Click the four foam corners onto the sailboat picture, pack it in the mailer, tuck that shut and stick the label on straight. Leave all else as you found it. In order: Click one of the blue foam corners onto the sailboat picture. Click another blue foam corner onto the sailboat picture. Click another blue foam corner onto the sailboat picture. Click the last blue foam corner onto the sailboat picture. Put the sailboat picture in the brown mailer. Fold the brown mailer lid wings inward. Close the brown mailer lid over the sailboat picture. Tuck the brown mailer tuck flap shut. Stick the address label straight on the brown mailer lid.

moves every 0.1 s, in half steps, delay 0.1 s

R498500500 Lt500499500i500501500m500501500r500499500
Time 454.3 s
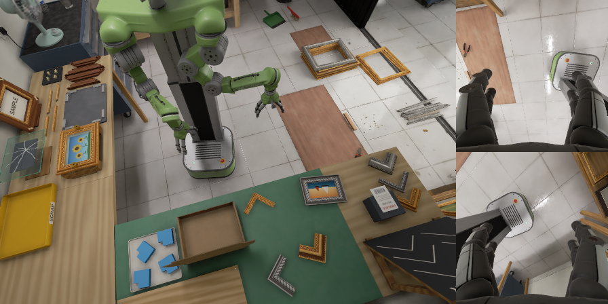C563 R423762404509600504464506407126t518426647i518574647m482574647r482426647e373720461 L539763447505600493401504488126t518574647i518426647m482426647r482574647e464723467

R494494479501502494500t500506500i500494500m500494500r500506500 L500504467490510502500t500494500i500506500m500506500r500494500
R488486445505506485500t500512500i500489500m500489500r500511500 L499510417474524505500t500488500i500512500m500512500r500488500
R480478424506510479500t500511500i500489500m500489500r500511500 L495512381463532507500t500489500i500512500m500512500r500488500
R475476417504512477500t500509499i500490499m500490499r500511499 L489508370461534507500t500491500i500511500m500511500r500489500
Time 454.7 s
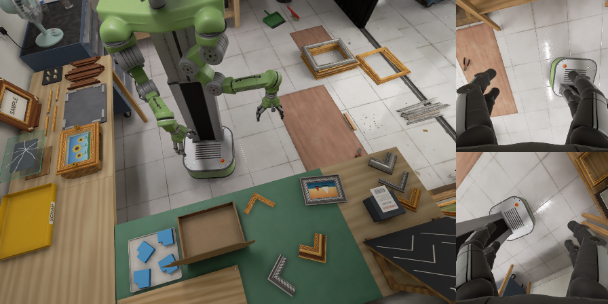C563 R422760396516599506462512408114t518435647i518565647m482565647r482435647e375720458 L538764436501598481400501498114t518565647i518435647m482435647r482565647e466724467

R471472420502514475500t500506500i500489500m500489500r500511500 L479504370463536509500t500494500i500511500m500511500r500489500e531514490
R468470424498516476500t500505500i500490500m500490500r500509500e500496476 L467502374465538508500t500495500i500504500m500504500r500496500e530518488
R465468429496518476500t500505500i500495500m500495500r500505500 L454500380470540512500t500495500i500504500m500504500r500496500
R461464432494520477500t500505500i500500499m500500499r500500499 L441498385476542514500t500496500i500500499m500500499r500500499
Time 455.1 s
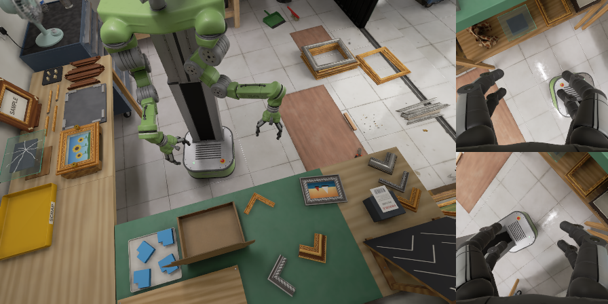C563 R416754379534594504455520413093t518443647i518553647m482553647r482447647e376718449 L533765407487590459403498526095t518556647i518445647m482445647r482555647e472726465

R461468430490522477500t500505501i500487500m500487500r500514500 L429496389480544514500t500496501i500514500m500514500r500486500
R463474429486524476500t500499500i500499500m500499500r500501500 L420496394484546513500t500501500i500502500m500502500r500498500
R466484427479524475500t500501500i500499500m500499500r500501500 L409492403488544512500t500499499i500502500m500502500r500498500
R468492424474524478500t500501499i500505500m500505500r500495500 L399488413492542510500t500498499i500496500m500496500r500504500
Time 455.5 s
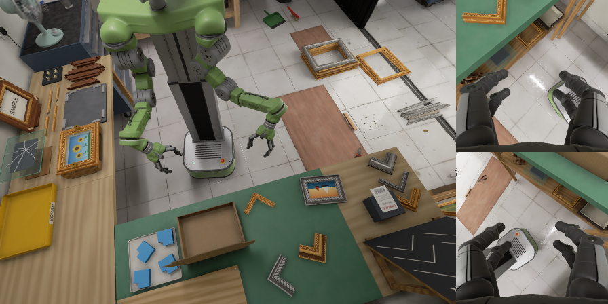C563 R409748363550586491445523419085t518447647i518547647m482547647r482453647e373717443 L517765384464583457417493556086t518553647i518452647m482452647r482548647e479726459

R472498426470526481500 L391484424491538506500
R477504427467526484500 L385480435490536502500
R481512430465524486500 L380478444492534501500
R486516433464524490500 L377474449492532499500
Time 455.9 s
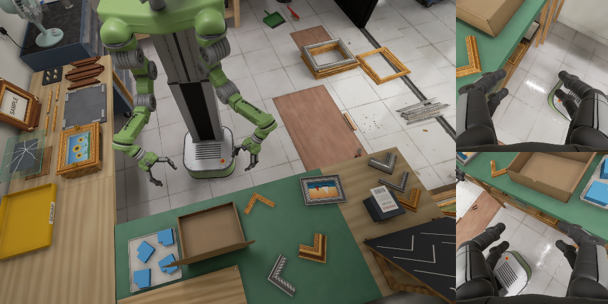C563 R404748346557574464434515426086t518449646i518551647m482551647r482450647e371724442 L493761368451579465436494577086t518551646i518449647m482449647r482551647e481725453

R489516437464524494500 L375474451492530499500
R490516443467522496500 L376474453490528500500
R493514461475516496500 L407482468492522499500
R497506484486508499500 L455490488
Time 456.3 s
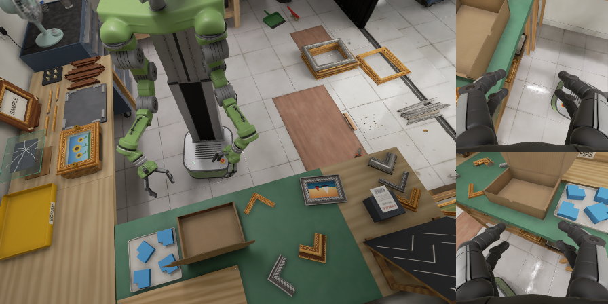C563 R401751331553560440424502436086t518449646i518551647m482551647r482449647e371731444 L468756358445578471454500589086t518551646i518449647m482449647r482551647e478724447

hold
hold
hold
hold
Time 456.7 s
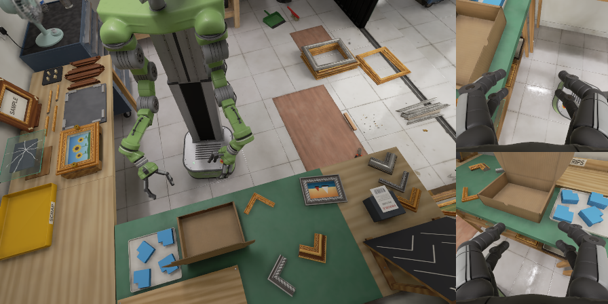C563 R401751330551557436422500437086t518449646i518551647m482551647r482449647e371732446 L465756357444578472456500590086t518551646i518449647m482449647r482551647e477723446

R500500502
R503500504
hold
hold
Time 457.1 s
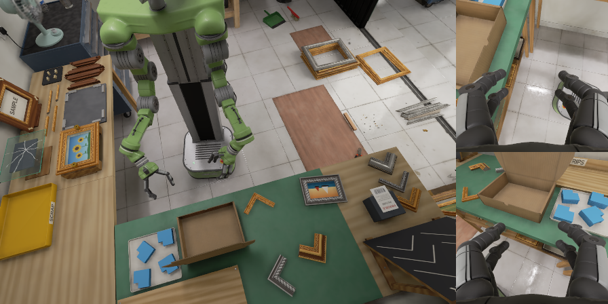C563 R401752330551557436422500437086t518449646i518551647m482551647r482449647e371732446 L465756357444578472456500590086t518551646i518449647m482449647r482551647e477723446

hold
B502499499
B509495496
L498500500 B518490492
B528486488
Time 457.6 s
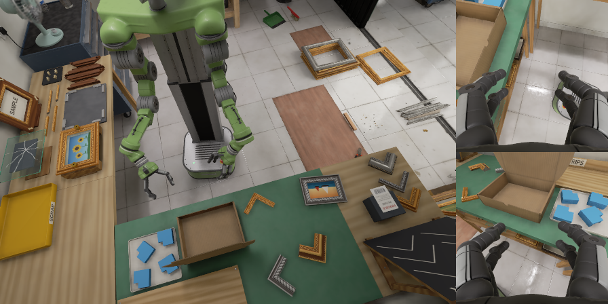C563 R400751330551557436422499437086t518449646i518551647m482551647r482449647e370732445 L464756356443578472456501590086t518551646i518449647m482449647r482551647e476724444

B536482484
L495502493502500500500 B543477481
B548474478
B552472476
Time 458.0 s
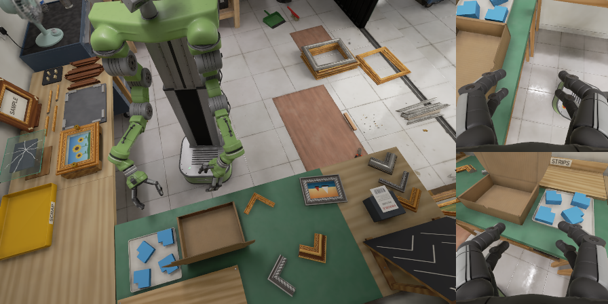C563 R386751316548557434419499441086t518449646i518551647m482551647r482449647e361732432 L451756339442578475460500592086t518551646i518449647m482449647r482551647e467723427

B554471475
B555470475
B554471475
B553472476
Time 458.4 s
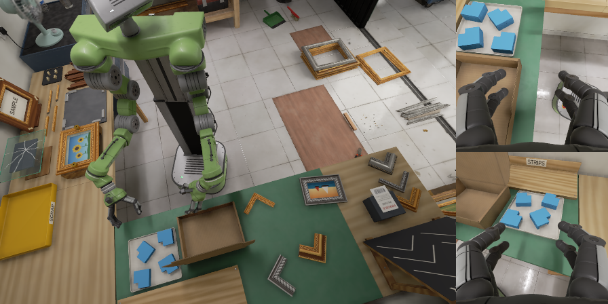C563 R361752295543557430415500447086t518449646i518551647m482551647r482449647e346732414 L428756314441578479467500594086t518551646i518449647m482449647r482551647e451723401

B549474478
L501498504 B545476480
B538480483
B531484486
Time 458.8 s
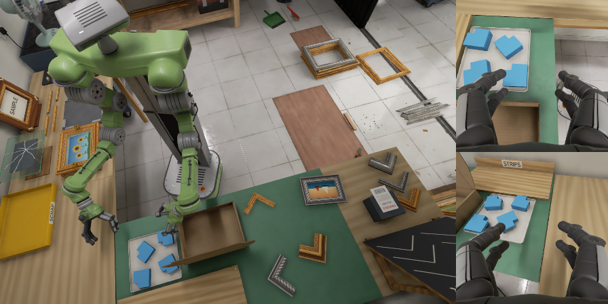C563 R337752278539557428412500453086t518449646i518551647m482551647r482449647e330732398 L405756292440578484474500596086t518551646i518449647m482449647r482551647e434723378

B522488490
B513493494
hold
hold
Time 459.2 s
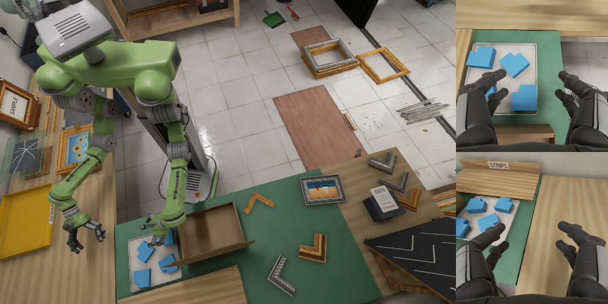C563 R325752270536557427410500456086t518449646i518551647m482551647r482449647e322732390 L393756282439578486477500597086t518551646i518449647m482449647r482551647e425723367

hold
hold
hold
hold
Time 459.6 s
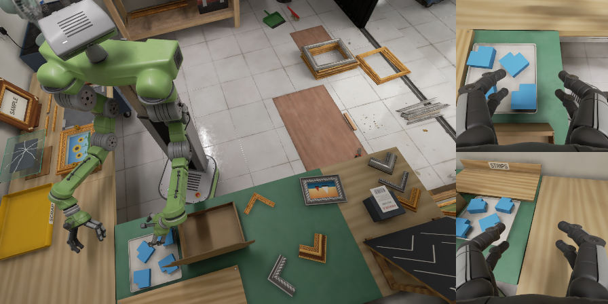C563 R327751271536557426410499456086t518449646i518551647m482551647r482449647e322732390 L394756283439578485477500597086t518551646i518449647m482449647r482551647e425723367

L498500500
hold
hold
hold
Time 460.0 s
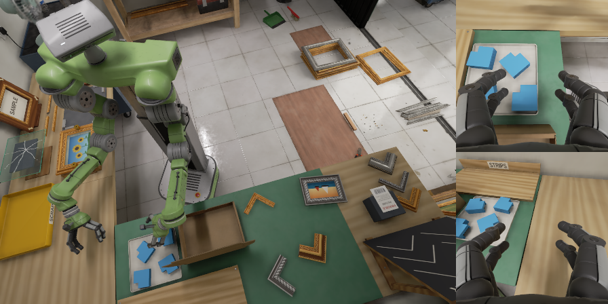C563 R326752270536557426410500456086t518449646i518551647m482551647r482449647e322732390 L394756282439578485477500597086t518551646i518449647m482449647r482551647e425723366

L509524494
L516550487500498500500
L520562484500496500500
L520560488
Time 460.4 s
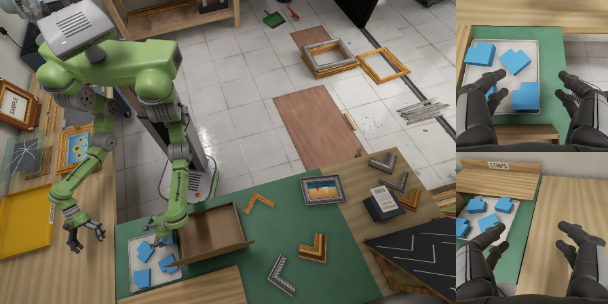C563 R326752271536557426410500456086t518449646i518551647m482551647r482449647e322732390 L396761281439578485476500597086t518551646i518449647m482449647r482551647e426725366

L515552493
L508544499498498500500
L502540502
L500534502
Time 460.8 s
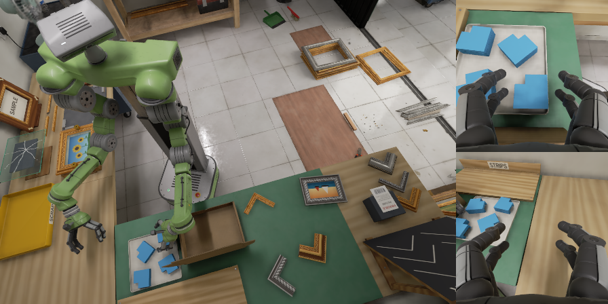C563 R326752271536557426410500456086t518449646i518551647m482551647r482449647e322732390 L399773278439577484475500597086t518551646i518449647m482449647r482551647e427729365

L500520500
hold
hold
hold
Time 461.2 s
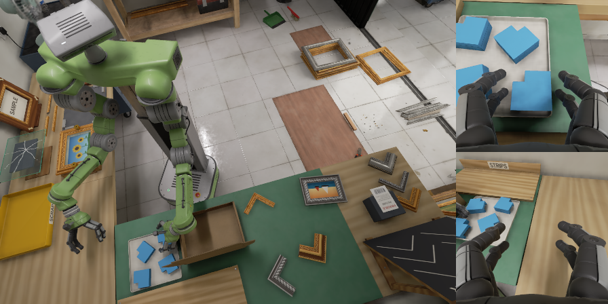C563 R326752271536557426410500456086t518449646i518551647m482551647r482449647e322732390 L399778278439577484475500597086t518551646i518449647m482449647r482551647e427730365

hold
hold
L501498504
L499496504
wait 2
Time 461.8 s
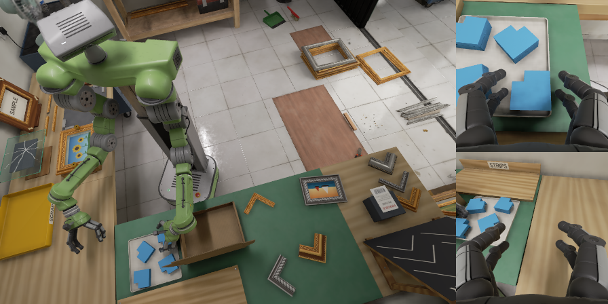C563 R326752271536557426410500456086t518449646i518551647m482551647r482449647e322732390 L399778279439577484474500597086t518551646i518449647m482449647r482551647e426730365

hold
Lt500493500i500505500m500505500r500495500
Li500510500m500510500r500490500
R501498504 Lt500495500i500504500m500504500r500496500
Li500505500m500505500r500495500
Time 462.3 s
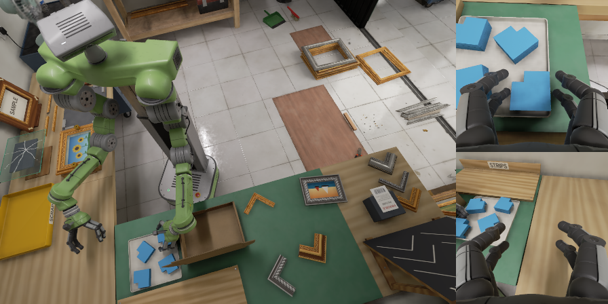C563 R326752271536557426410500456086t518449646i518551647m482551647r482449647e322732390 L399778279439577484474500597074t518545646i518455647m482455647r482545647e426730365

R501500506 Li500503500m500504500r500497500
Lt500499500
R499498504 L500498502t500496500m500499500
R499498504 L500494502i500505500m500505500r500495500
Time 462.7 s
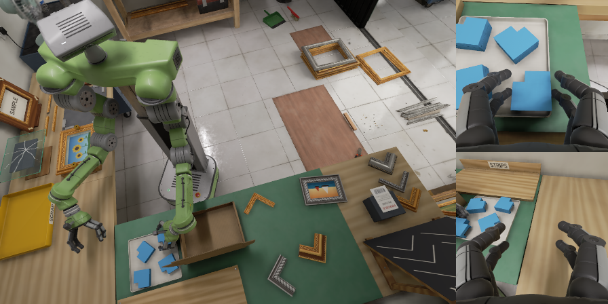C563 R326752271536557426410500456086t518449646i518551647m482551647r482449647e322733391 L399777279439577484474500597070t518544646i518458647m482457647r482543647e426730365

R501498504500502500500 L500478502t500494500i500510499m500511499r500489499
L500458502t500493499i500513498m500515498r500485498
R501498504 L500448502t500501500i500497500m500502500r500499500
R499500504 L505444503500498500500m500501500
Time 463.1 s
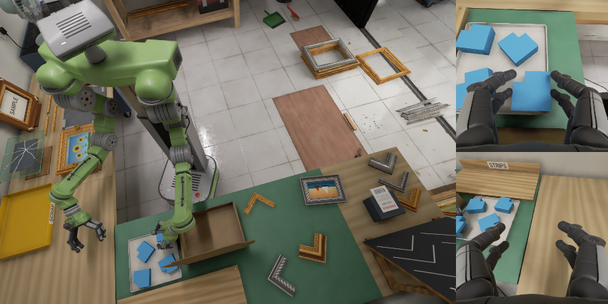C563 R326752272535557426410500457086t518449646i518551647m482551647r482449647e322733391 L399772278439577483474500597052t518537646i518468646m482459647r482541647e426729365

R499500504 L524428500500490500500
L550416497500480500500
R501498504 L577424498500470500500
L598440501500464500500
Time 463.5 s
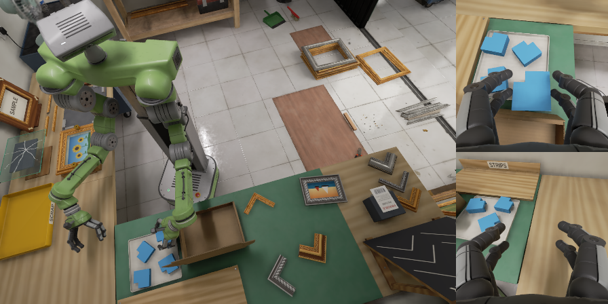C563 R326752272535557426410500457086t518449646i518551647m482551647r482449647e323733391 L406756278441577477464501593065t518541647i518460647m482458647r482542647e427724366

R501498504 L609454505500460500500m500502500
L613466508502458500500r500499499e515494518
L614476510502454500500e513500518
L614480514502452500500r500498499e512500520
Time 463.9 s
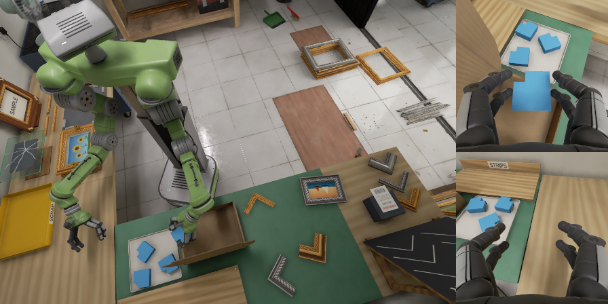C563 R326752272535557426410500457086t518449646i518551647m482551647r482449647e323733392 L430747278450577461438500578065t518541647i518460647m482458647r482542646e431721370

L615484518500450500500r500498500e510500521
L615490520500450498500e507504519
Re500500498 L616494522500448498500e507508515
L614496526500446498500e504506513
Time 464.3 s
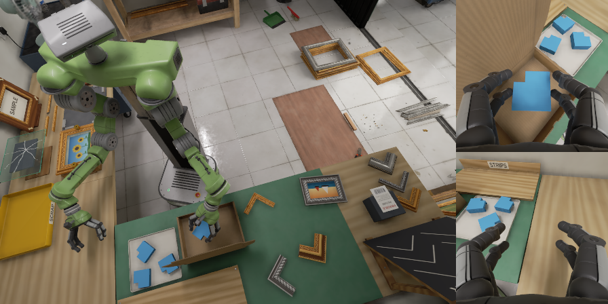C563 R326752272535557426410500457086t518449646i518551647m482551647r482449647e323733391 L455744281467577446414499551066t518541647i518460647m482458647r482542646e433721374

Re500498500 L614500526500446498500m500502499e506508511
L613502528502446498500
L613506528502446498500
R498498500 L611508529500446498500m500502500
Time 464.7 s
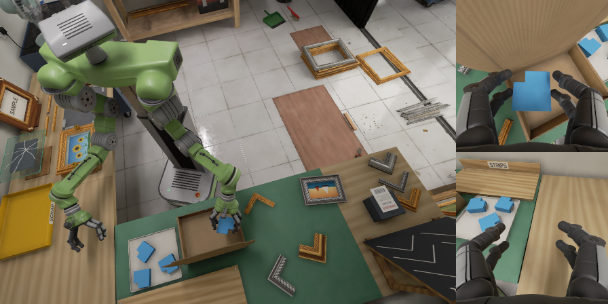C563 R326752272535557426410500457086t518449646i518551647m482551647r482449647e323733391 L480744287491578438401499514066t518541647i518460647m482459646r482542646e434722376

L609510527500446498500r500497500
L609510527500444498500r500497501
L609514529500444498500
L607516530500446498500
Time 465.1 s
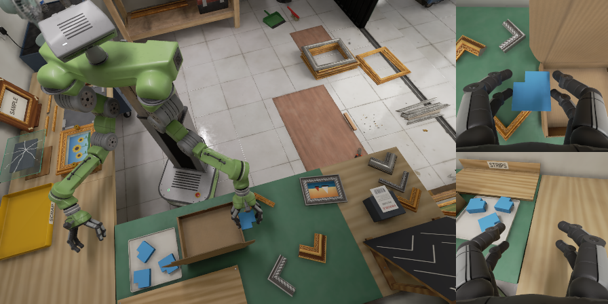C563 R326752272535557426410500457086t518449646i518551647m482551647r482449647e322733391 L504747292515578439403499474066t518541647i518460647m482459646r482541647e437723376

R498500500 L607518530500446498500m500503501
L607518531502446498500
R500498500 L605522532502444498500
R500498500 L604524534500444498500r500498499
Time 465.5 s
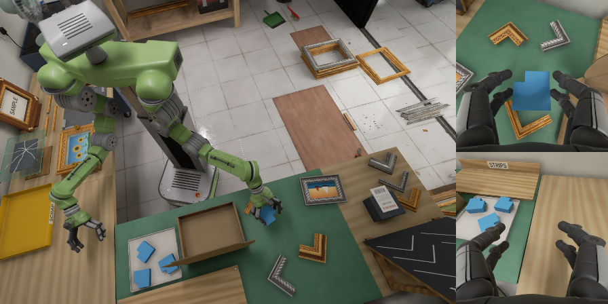C563 R326752272535557426410500457086t518449646i518551647m482551647r482449647e322733391 L528751299537578450420499439066t518541647i518460647m482459647r482541647e443723373

L602524536500446498500
R498498500 L602524538502446498500
R498498500 L600526539502446498500
L599528541502446498500m500502499
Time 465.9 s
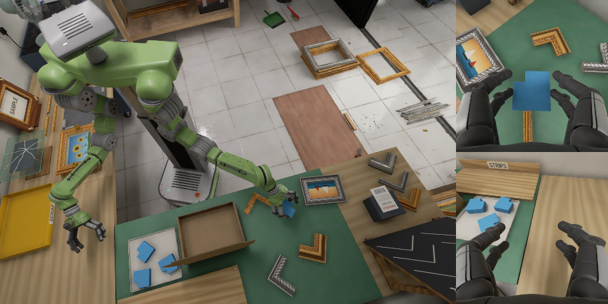C563 R326752271535557426410500457086t518449646i518551647m482551647r482449647e322733391 L551756307553579469450499413066t518541647i518460647m482459647r482541646e452722369

R498500500 L597530543502444498500
R498498500 L595530544502444498500
R498498500500498500500 L596530548501446496500
R498498500 L590526547499450496500
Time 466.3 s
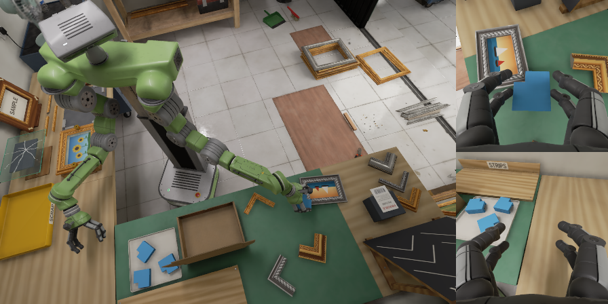C563 R326752271536557426410500456086t518449646i518551647m482551647r482449647e322733390 L572763317561579493489500401066t518541647i518460647m482459646r482541646e466718362

L554514529500470498500
L518502511
L498498502502498498500
hold
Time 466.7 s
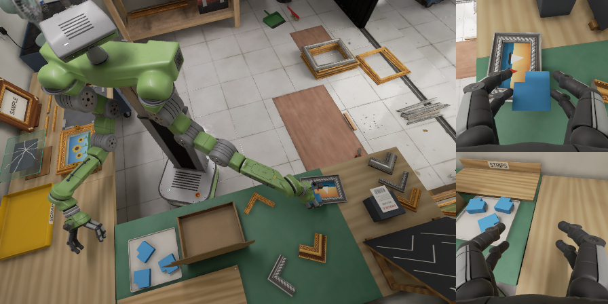C563 R326752271536557427410500456086t518449646i518551647m482551647r482449647e322732390 L583766323562578504507500400066t518541647i518460647m482459646r482541646e476712358

L496498501
hold
Lm500501500
R498498502
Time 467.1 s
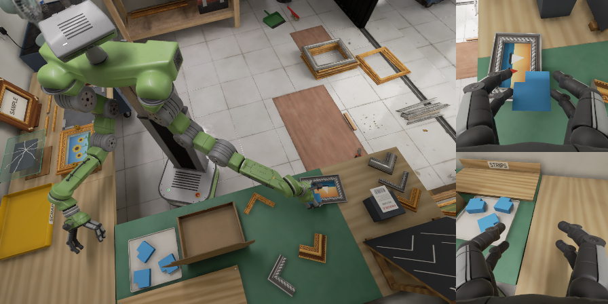C563 R326752271536557427410500456086t518449646i518551647m482551647r482449647e322732390 L582766323563578505508500400066t518541647i518460647m482459646r482541646e476713358

L498500502
R496498503
hold
hold
R498498502
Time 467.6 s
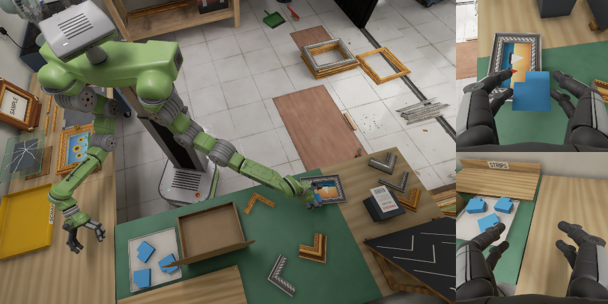C563 R326751271536557427410500456086t518449646i518551647m482551647r482449647e322732390 L582766323563578505508500400066t518541647i518460647m482459646r482541646e476713358

L498506500
L498520500498500500500m500501501r500499501
L498530500
L498532500498500502500
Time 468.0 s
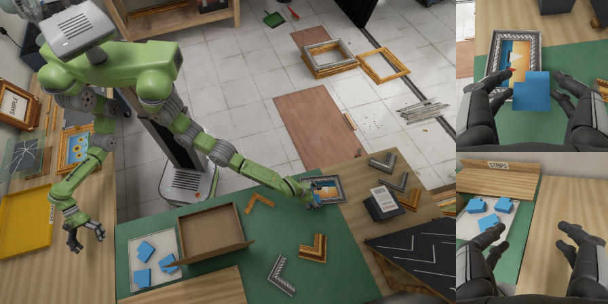C563 R326751271536557427410500456086t518449646i518551647m482551647r482449647e322732390 L582770322563578504508500400066t518541647i518460647m482459647r482541647e476713358

L498528500
L500520500
L501514504m500501499r500499499
L503504508
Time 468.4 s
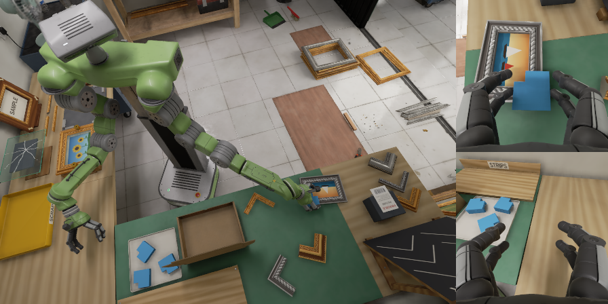C563 R326751271536557427410500456086t518449646i518551647m482551647r482449647e322732390 L582775322562579504508499400066t518541647i518460647m482459647r482541647e477714357

L504502509
L501504508
L499506504m500501500r500498500
L498506502
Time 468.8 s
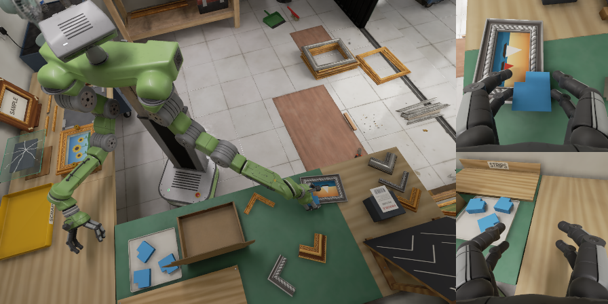C563 R326751271536557426410500456086t518449646i518551647m482551647r482449647e322732390 L583777323562579504508499400066t518541647i518460647m482459646r482541646e478714357

L498504502
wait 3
Lr500497500
Lm500503500
hold
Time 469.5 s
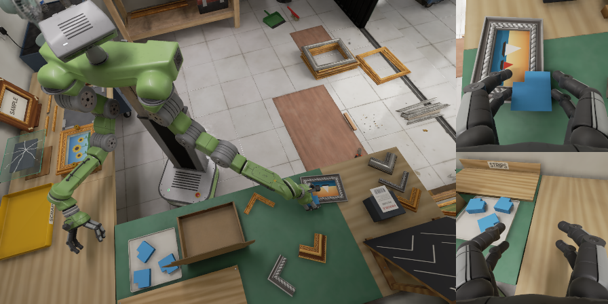C563 R326751271536557427410500456086t518449646i518551647m482551647r482449647e322732390 L583778323562579504508499400066t518541647i518460647m482458647r482542647e478714357

L496496503m500504500r500496500
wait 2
L498498502
Lt500506500i500493500m500498500r500502500
L498496502t500511500i500488500m500492500r500508500
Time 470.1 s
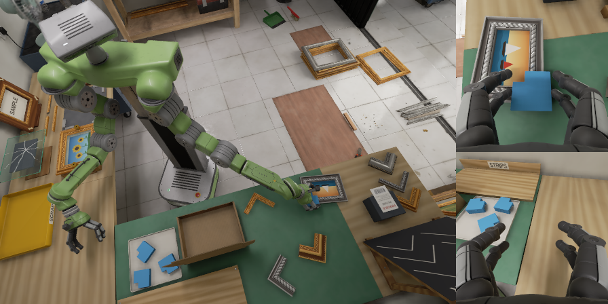C563 R326751271536557427410500456086t518449646i518551647m482551647r482449647e322732390 L583778323562579504508499400066t518541647i518459647m482457647r482542647e478715358

Lm500490500r500510500
L498494502i500494500
Lm500496500r500504500
Lm500499500
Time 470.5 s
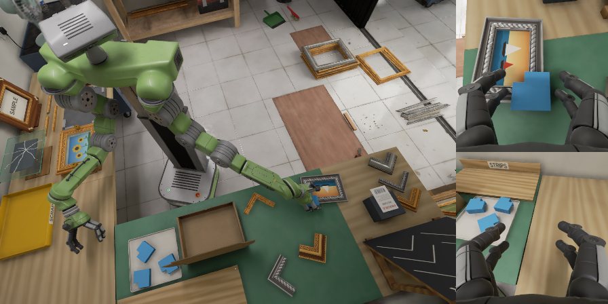C563 R326751271536557427410500456086t518449646i518551647m482551647r482449647e322732390 L583777323562578504508499400087t518552647i518448647m482448647r482552647e478715358

L498486502
L498468502
L499466492499502494500
L496480476495504485500
